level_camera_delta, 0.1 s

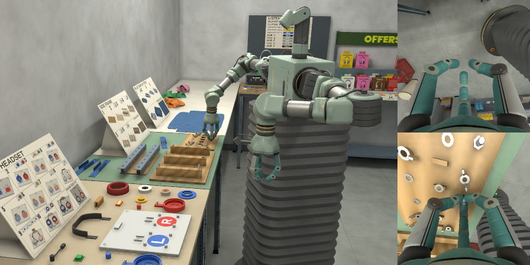R 79 685 2168, 0 100 0, 90 0 -44, 2, tips 0 -9 146, 9 5 146, -8 4 146. L 217 514 1203, 0 100 0, -20 0 98, 21, tips 0 19 146, 16 -9 147, -16 -9 147. Base. Camera 702, 0 29 96, 100 -1 0

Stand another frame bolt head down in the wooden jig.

R499483498500500500498t500509496i488494493m512493493 L500500500500500500501t500500501i500500500m500500500 B500500500
